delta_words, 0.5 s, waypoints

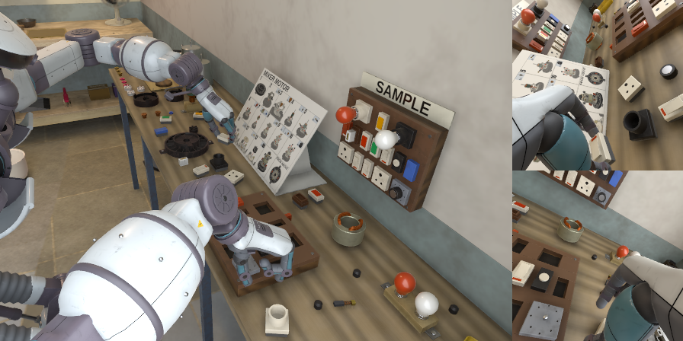R 39 597 527, -1 100 1, 98 1 18, 28, tips 21 24 153, 22 92 155, 9 54 93. L -87 594 1140, 18 95 25, -82 0 58, 24, tips 21 -28 153, 22 -89 155, 9 -54 82. Camera 686, 2 54 84, 100 -4 0

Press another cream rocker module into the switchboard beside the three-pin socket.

R right 31 down 8 near 56 cw 13 open 1t500500500i499500500m500500500 L right 7 up 5 near 149 cw 43 close 14t501486497i501514497m500498497
